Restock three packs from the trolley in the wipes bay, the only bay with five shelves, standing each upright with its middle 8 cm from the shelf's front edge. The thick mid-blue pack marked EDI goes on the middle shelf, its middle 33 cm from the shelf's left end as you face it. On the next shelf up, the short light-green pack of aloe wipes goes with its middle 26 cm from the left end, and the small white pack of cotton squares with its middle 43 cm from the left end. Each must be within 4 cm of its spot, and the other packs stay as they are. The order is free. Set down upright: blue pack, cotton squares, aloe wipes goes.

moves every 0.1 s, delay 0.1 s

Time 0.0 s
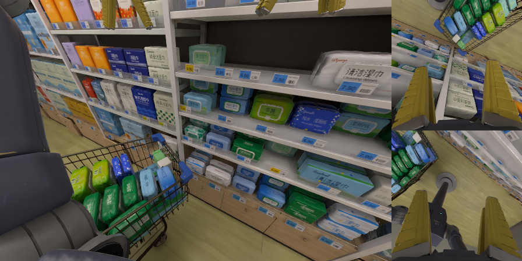C537 R551493343500600500600500499110e576467268 L439498398500600500400500501110e409479329

hold
R506501497 L499506500500503500500
R515501492 L497515501500507501500
R527502485 L494526502500512501500
R536503480 L493534502499517501500
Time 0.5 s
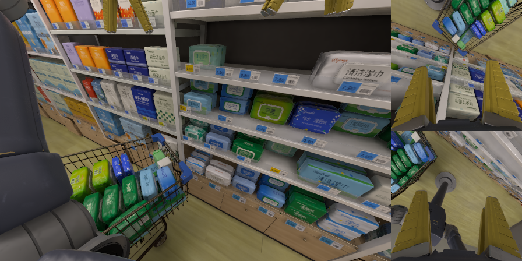C537 R555493341500600500600500499110e579466266 L439502399499600500400499507110e406481329

R542504477 L491540502499519501500
R545504476 L491542503499520502496
R545505476 L491541503500520502500
R545504476 L492541502500521502500
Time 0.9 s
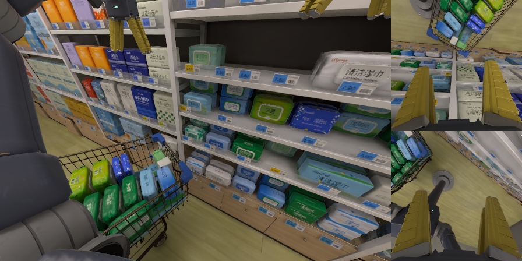C537 R572495332500600500600500499110e593466256 L435518400496600500406497534106e396490332

R545504476 L491542502499520501500
R544504476 L491542503499520501500
R540504478 L491542503499520502500
R535504481 L491541503500520502497
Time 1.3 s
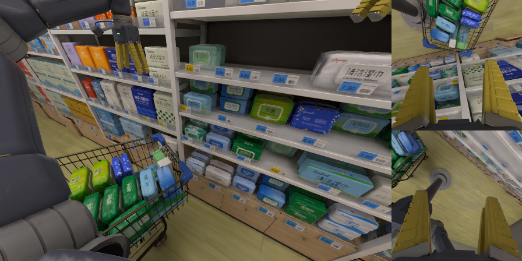C537 R590497322500600500600500499110e606467244 L432535401494600500420495560106e387500334

R527503485 L491541503500520501500
R520502489 L491542503499520501500
R512501494 L491542502499520502497e485529504
R505500497 L491542502500520502500e485532505
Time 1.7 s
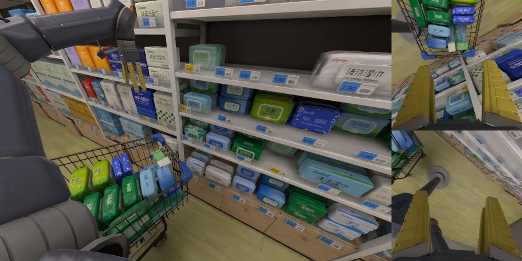C537 R601498316500600500600500499110e613469237 L428552402492600501440494580103e380510335

L490542503500520501500e485530503
L491542503499520501497
L491541503499520502500
L491542502500520502500
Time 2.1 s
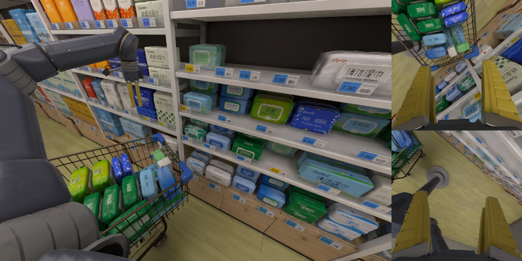C537 R601498316500600500600500499110e614469236 L424569403490599503466494594100e375521337

L491542502500521502500
L491542502500520501500
L492541503499520501500
L491542503499520501497e491526499
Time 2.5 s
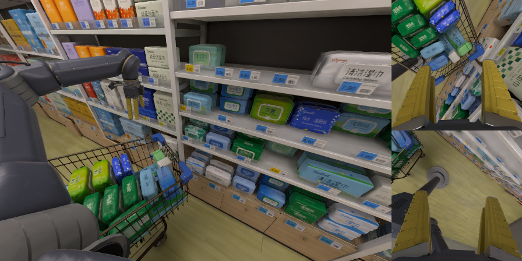C537 R601498316500600500600500499110e613469236 L421587404489599506494494600100e371530336

L491541503500520502500e492526499
L491542503500520502500
L492541503500520502496
L491542502500520501500
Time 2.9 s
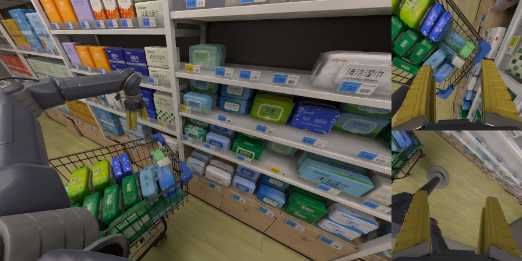C537 R601498316500600500600500499110e614469236 L417604405488599508523495597096e368539336

L491542503500520501500
L491542502500520501500
L492541503500521502500
L491541502500520502497
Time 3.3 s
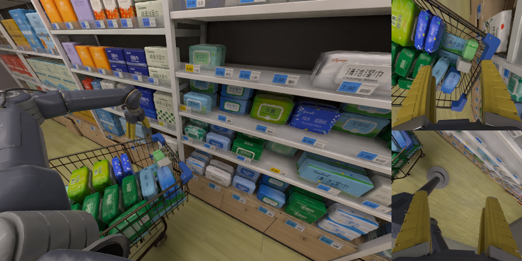C537 R601498316500600500600500499110e613469236 L414621406489599510550497587096e366546335

L491543503500520502500
L490546502500520501500
L491549502500519501500
L491551501500517501500
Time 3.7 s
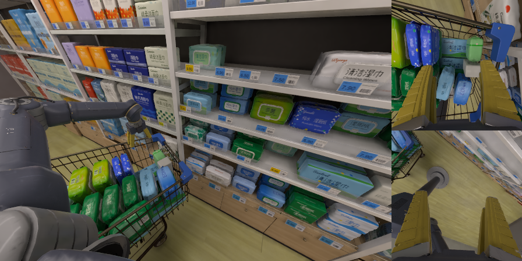C537 R601498316500600500600500499110e613469236 L410639407490599513573499569094e366551336

L492552501500513501500
L492551500500509500500
L493550499501505500500
L494549498501502500500
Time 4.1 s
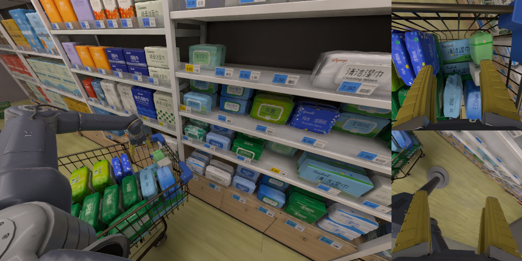C537 R601498316500600500600500499110e613469236 L406660408491599514583500555094e368558339

L495547498
L495544498
L492535496e507513505
L488523493
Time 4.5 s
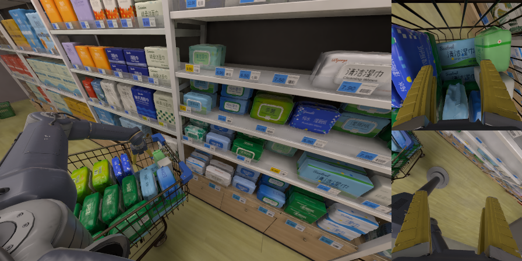C537 R601498316500600500600500499110e613469236 L405677407491599514584500554094e372566342

L486511492
L487505491
L489502492
L489502493
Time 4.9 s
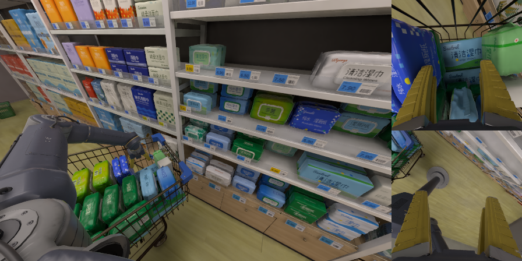C537 R601498316500600500600500499110e613469236 L399684404491598515584500555094e371568341

L489502493
L489502493
L492501495
hold
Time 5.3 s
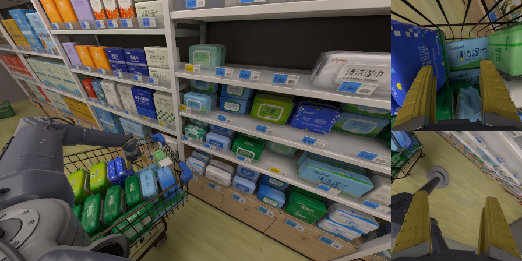C537 R601498316500600500600500499110e614469236 L395685401491598515584500555093e368568338

hold
hold
hold
L506494504
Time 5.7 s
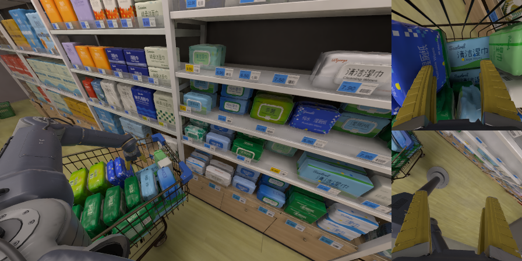C537 R601498316500600500600500499110e613469236 L394685401491598515584500555093e368568337

L513487506
L519475504
L522466497
L524457491
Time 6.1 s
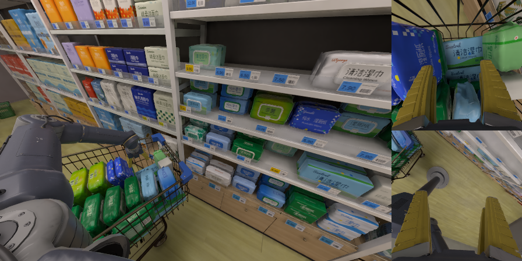C537 R601498316500600500600500499110e613469236 L400678402491598515584500555094e368566338

L527454486500501499500
L534459481499501497500
L540468476499501495500
L546481472499502493500
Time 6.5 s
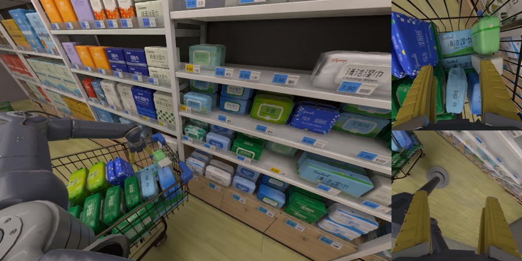C537 R601498316500600500600500499110e614469236 L412661396493599515584497554094e363561333

L549492470498503492500
L551500469498504491500e505500506
L551503469499504490500e507501507
L551503469499503489500e507503508
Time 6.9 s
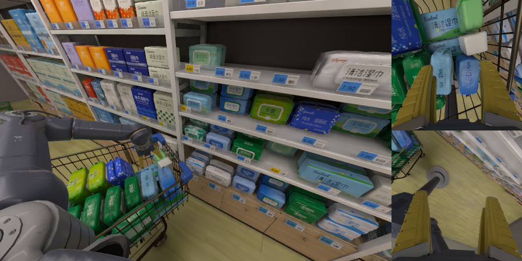C537 R601498316500600500600500499110e613469236 L432657383505599514586489550094e363560333

L550504470498503489503e509506509
L545509474498503490500e511507511
L536515478499503492500
L522519487
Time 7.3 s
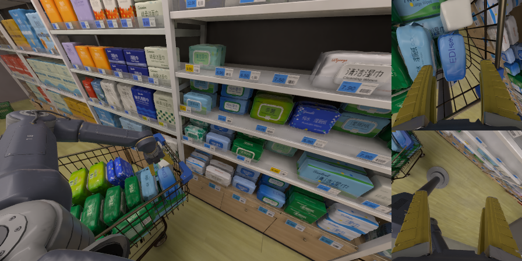C537 R601498316500600500600500499110e613469236 L451660372518598512585478547096e367562337

L510518495
L503512500
hold
hold
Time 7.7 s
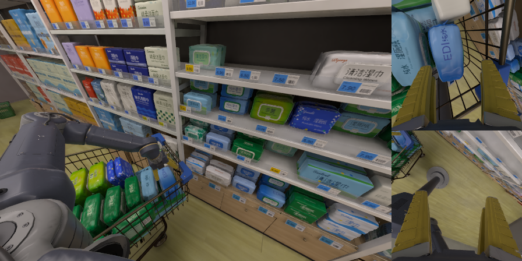C537 R601498316500600500600500499110e613469236 L455666370521597512585476546097e371565341

hold
L499511501
L499521501
L499528501500501500500
L500526502
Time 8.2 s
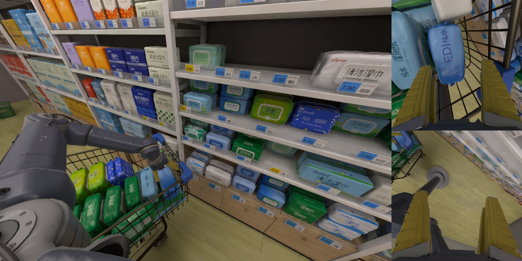C537 R601498316500600500600500499110e614469236 L454670370521597512585476546097e372567341

L502523502500501499500
L505518503501500498504e507507505
L508513504502500496500
L509511505504500494505
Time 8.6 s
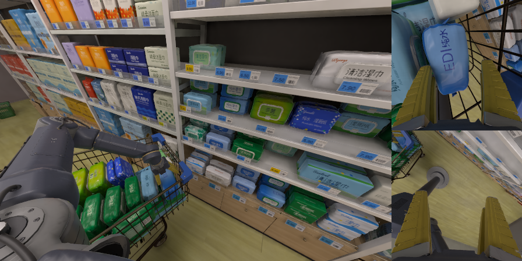C537 R601498316500600500600500499110e614469236 L455679371522597512586475545097e375572343

L507515504503500494500
L504520502502500495500
L502522501502500497500
R500500500 L499521499502500498460
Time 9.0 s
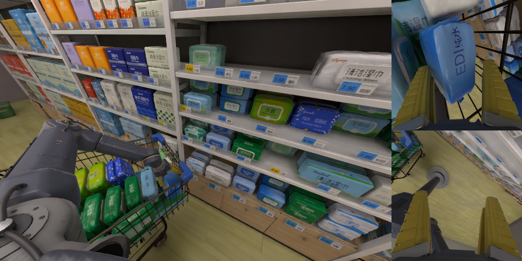C537 R601498316500600500600500499110e614469236 L458684372528595514584469544102e376576344

L498519499501500499460
L498517500501500499460
L499510500e503504501
L500504501501500499460
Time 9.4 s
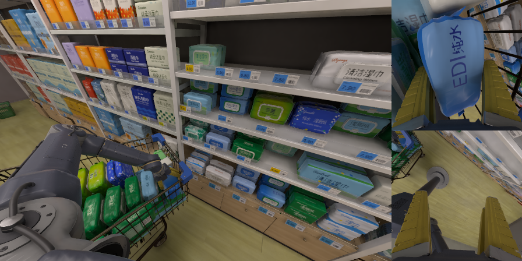C537 R601498316500600500600500499110e613469236 L457693372529594515583467544100e378580344

L501503501500500499490
L502503501500500499490
L502503501501500499490
L502502501501500499490
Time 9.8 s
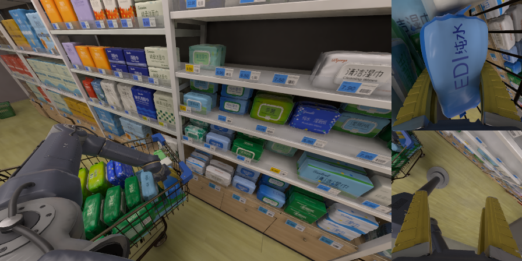C537 R601498316500600500600500499110e614469236 L457693372529594515583467544088e378580344

L501503500500500499490
L501502501500500498490
L501503501501500498490
L501503501501500499490
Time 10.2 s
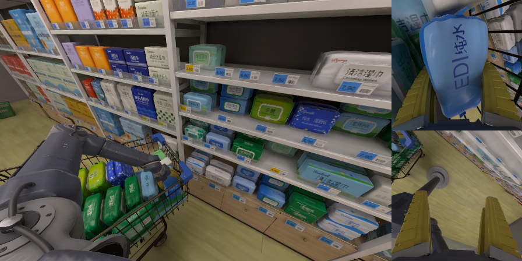C537 R601498316500600500600500499110e613469236 L457693372529594515583467544086e378580344

L502503500501500499490
L502502501500500499490
L501502501500500499490
L501502501501500499490
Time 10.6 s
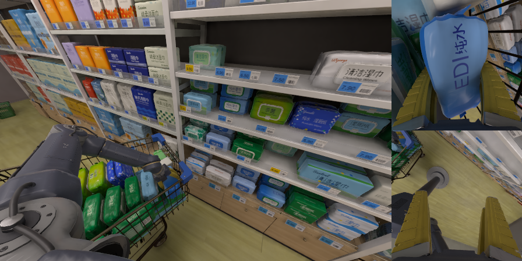C537 R601498316500600500600500499110e613469236 L457693372530594516583466544081e378580344

L501502501501500499490
L501502501500500499490
L501502501500500499490
L502502501501500499490
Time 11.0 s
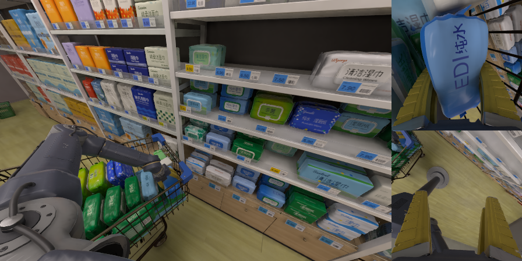C537 R601498316500600500600500499110e614469236 L457693372529594516583467544074e378580344

L501502501501500499490
L501502501500500499490
L501502501500500499490
L501502501501500499490
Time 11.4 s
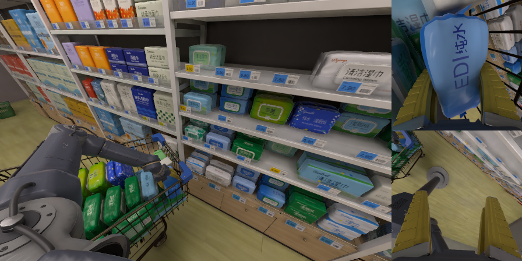C537 R601498316500600500600500499110e613469236 L457693372529594516583467544073e378580344

L501502501501501499490
L501502500501500499490
L501502501500500499490
L501502501500500499490
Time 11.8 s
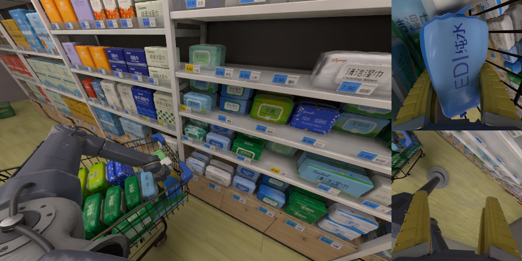C537 R601498316500600500600500499110e613469236 L457694372530594516583466544070e378580344

L501501501500500499490
L501502501501500499490
L501497502501500499490
L500489503501500499490
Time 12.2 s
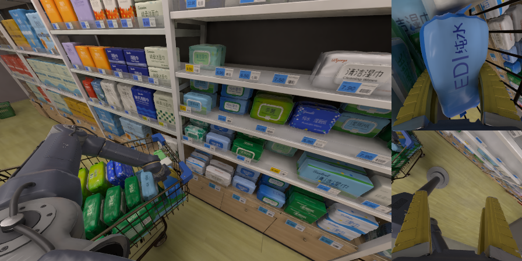C537 R601498316500600500600500499110e614469236 L457693372530594516583466544068e378580344

L498479504501500499490
L497471504500500499490e489481496
L497464503500500500490
L497458504500500500490
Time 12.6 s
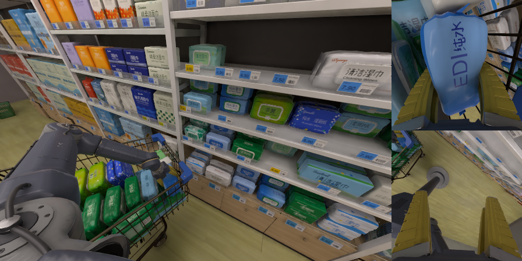C537 R601498316500600500600500499110e614469236 L456687373530594516583466544071e375576342

L496455503500500500490
L497453504500500500490
L498451504500501500490e487479490
L498449504500501500490e488479490
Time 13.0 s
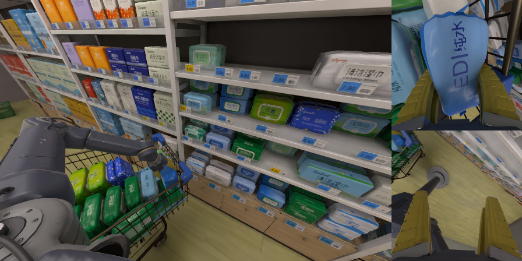C537 R601498316500600500600500499110e614469236 L455670374530594516583466544064e369568338

L498451503500500500490e488482489
L499457503500500500490e491487491
L499465503500500500490
L499474502500500500490
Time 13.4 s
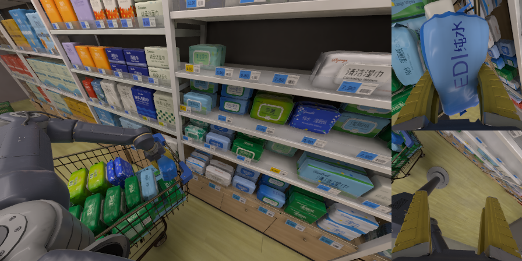C537 R601498316500600500600500499110e614469236 L454651376530594516583465544060e364561334

L499484501500500500490
L500492501
hold
hold
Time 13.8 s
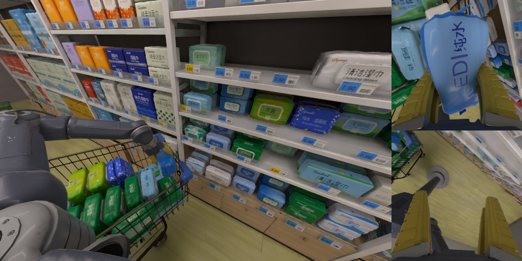C537 R601498316500600500600500499110e614469236 L454644376530594516583466544057e362559332

hold
hold
hold
L509490501501498499500
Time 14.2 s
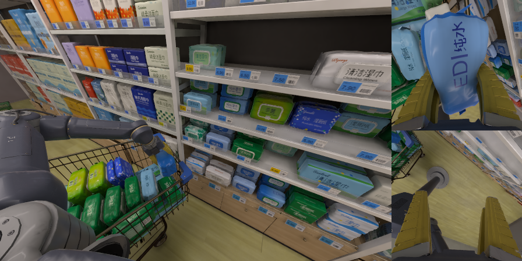C537 R601498316500600500600500499110e613469236 L454644376530594516583465544057e362559333

L518480504501496498500
L530470507503494497500
L535465508503492497500
L539461508504491497500e522488522
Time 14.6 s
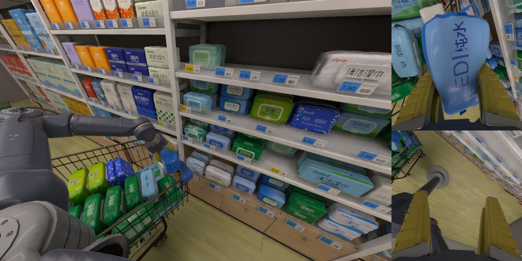C537 R601498316500600500600500499110e613469236 L461638378532593519580463547057e365558335

L540460509504491496500e524485522
L540459509504492496500
L540460509504492496500
L540460509504491496500
